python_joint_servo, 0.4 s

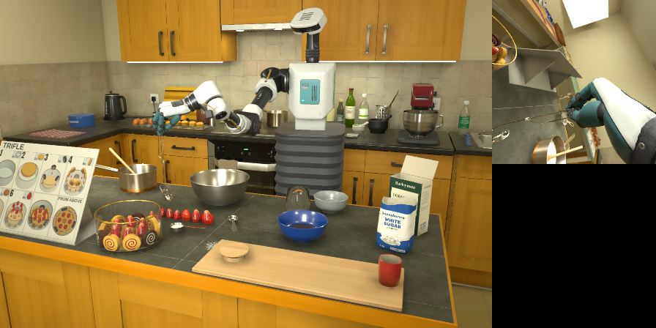R joints 57 10 58 -49 -81 24, 619 -475 289, -13 -57 -81, 68 -65 34, 0, tips 15 43 124, 24 49 125, 6 50 125, -10 43 56, -22 42 51. Torso joints 446. Base. Camera 1991 178 557, -94 -23 -25, -24 97 -1
arm.servo_j([0.991, 0.169, 1.014, -0.858, -1.405, 0.424])
arm.gripper.move(0.000)
arm.move_thumb(0.015, 0.043, 0.124)
arm.move_index(0.024, 0.049, 0.125)
arm.move_middle(0.006, 0.050, 0.125)
arm.move_ring(-0.010, 0.043, 0.056)
arm.move_little(-0.022, 0.042, 0.051)
torso.move(0.446)
base.move(0.000, 0.000, 0.000)

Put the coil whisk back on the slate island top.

arm.servo_j([0.972, 0.169, 1.013, -0.858, -1.395, 0.440])
arm.move_thumb(0.016, 0.050, 0.121)
arm.move_index(0.022, 0.043, 0.123)
arm.move_middle(0.006, 0.047, 0.123)
arm.move_ring(-0.011, 0.043, 0.056)
arm.move_little(-0.021, 0.041, 0.052)
